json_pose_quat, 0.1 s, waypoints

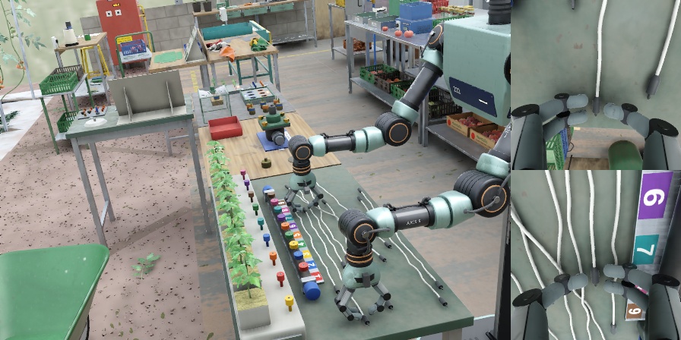R 583 -230 15, 0 -9 -100, 100 0 0, 19, tips 0 -19 129, 12 18 131, -12 18 131. L 580 344 15, 0 9 -100, -100 -1 0, 20, tips 0 19 130, 12 -18 130, -12 -18 130. Base. Camera 891 1275 843, -9 -91 -40, -98 15 -12
{"right": {"position": [0.583, -0.230, 0.015], "rotation": [0.030, 0.707, 0.706, -0.031], "gripper": 0.019, "thumb": [0.000, -0.019, 0.129], "index": [0.012, 0.018, 0.131], "middle": [-0.012, 0.018, 0.131]}, "left": {"position": [0.580, 0.344, 0.015], "rotation": [0.032, -0.710, 0.703, 0.032], "gripper": 0.020, "thumb": [0.000, 0.019, 0.130], "index": [0.012, -0.018, 0.130], "middle": [-0.012, -0.018, 0.130]}, "base": [0.000, 0.000, 0.000]}

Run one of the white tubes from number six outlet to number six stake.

{"right": {"position": [0.584, -0.230, -0.001], "rotation": [0.029, 0.706, 0.707, -0.031]}, "left": {"position": [0.581, 0.344, -0.001], "rotation": [0.032, -0.708, 0.705, 0.032], "gripper": 0.019, "thumb": [0.000, 0.020, 0.129]}}
